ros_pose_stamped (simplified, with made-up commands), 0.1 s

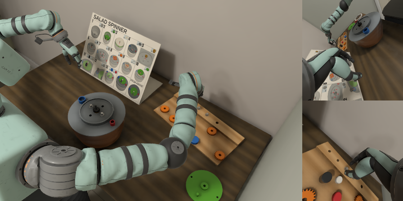R 702 -279 85, -1 1 -100, 100 -7 -1, 11, tips 13 23 104, 13 56 105, 6 36 62. L 465 206 172, 0 0 -100, -17 99 0, 24, tips 13 -14 104, 13 -64 105, 6 -36 62. Base. Camera -8 -572 878, 54 40 -74, 62 -78 3
right_pose: {position: {x: 0.7016, y: -0.2791, z: 0.0846}, orientation: {x: -0.733, y: -0.681, z: 0.001, w: 0.005}}
right_gripper: {position: 0.0105}
right_thumb: {thumb_x: 0.0132, thumb_y: 0.0228, thumb_z: 0.1043}
right_index: {index_x: 0.0130, index_y: 0.0555, index_z: 0.1050}
right_middle: {middle_x: 0.0057, middle_y: 0.0363, middle_z: 0.0616}
left_pose: {position: {x: 0.4648, y: 0.2057, z: 0.1721}, orientation: {x: 0.084, y: -0.996, z: 0.001, w: 0.000}}
left_gripper: {position: 0.0237}
left_thumb: {thumb_x: 0.0129, thumb_y: -0.0139, thumb_z: 0.1045}
left_index: {index_x: 0.0130, index_y: -0.0643, index_z: 0.1049}
left_middle: {middle_x: 0.0056, middle_y: -0.0361, middle_z: 0.0624}
base: {forward: 0.0000, left: 0.0000, turn_left: 0.000}

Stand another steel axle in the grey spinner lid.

right_pose: {position: {x: 0.7175, y: -0.2950, z: 0.0648}, orientation: {x: -0.762, y: -0.648, z: -0.002, w: 0.002}}
right_gripper: {position: 0.0107}
right_thumb: {thumb_x: 0.0133, thumb_y: 0.0229, thumb_z: 0.1044}
right_index: {index_x: 0.0129, index_y: 0.0554, index_z: 0.1050}
right_middle: {middle_x: 0.0056, middle_y: 0.0364, middle_z: 0.0618}
left_pose: {position: {x: 0.4648, y: 0.2059, z: 0.1719}, orientation: {x: 0.084, y: -0.996, z: 0.001, w: 0.001}}
left_gripper: {position: 0.0242}
left_thumb: {thumb_x: 0.0127, thumb_y: -0.0131, thumb_z: 0.1047}
left_index: {index_x: 0.0130, index_y: -0.0649, index_z: 0.1049}
left_middle: {middle_x: 0.0056, middle_y: -0.0362, middle_z: 0.0625}
base: {forward: 0.0000, left: 0.0001, turn_left: 0.000}
